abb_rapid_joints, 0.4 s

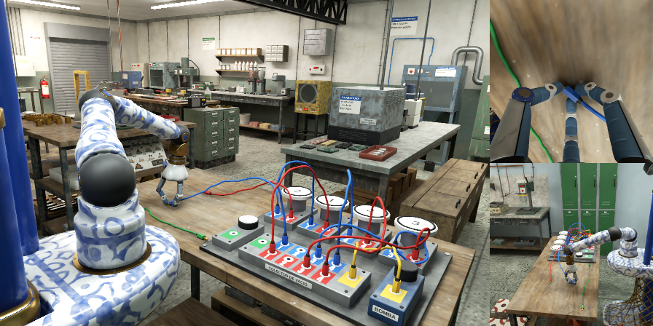R joints -70 67 -60 85 66 70 39, 477 329 876, -9 8 -99, 73 -67 -12, 21, tips 0 -24 146, 14 8 146, -13 8 146. Torso joints 572. Base. Camera -281 -651 1363, 74 62 -26, 65 -76 3
MoveAbsJ [-69.8,66.8,-59.6,84.6,66.0,70.1,38.6], vmax, fine, tool0;
g_MoveTo 20.5;
Set_thumb [0.0,-23.7,146.3];
Set_index [13.7,7.6,146.4];
Set_middle [-13.5,7.6,146.1];
Set_torso [572.1];
Set_base [0.0,0.0,0.0];

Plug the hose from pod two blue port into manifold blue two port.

MoveAbsJ [-60.0,66.3,-53.5,80.1,68.7,78.0,34.4], vmax, fine, tool0;
g_MoveTo 3.6;
Set_thumb [0.0,-20.5,145.6];
Set_index [8.8,5.7,144.4];
Set_middle [-10.0,5.8,144.4];
Set_base [0.0,-0.2,0.0];
